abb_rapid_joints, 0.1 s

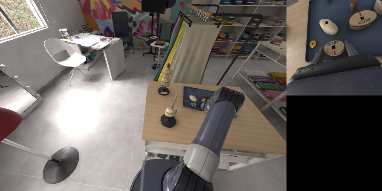R joints 30 71 65 84 19 76, 686 -283 781, 70 -4 -71, -6 -100 -1, 66. Torso joints 507. Base. Head 6 45. Camera 23 160 1534, 70 7 -71, 10 -100 0
MoveAbsJ [30.3,71.4,65.4,84.2,18.9,76.4], vmax, fine, tool0;
g_MoveTo 66.3;
Set_torso [506.9];
Set_base [0.0,0.0,0.0];
Set_head [5.6,45.5];

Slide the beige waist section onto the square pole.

MoveAbsJ [30.2,65.8,69.7,80.4,19.0,80.5], vmax, fine, tool0;
g_MoveTo 56.4;
Set_base [0.0,0.1,0.0];
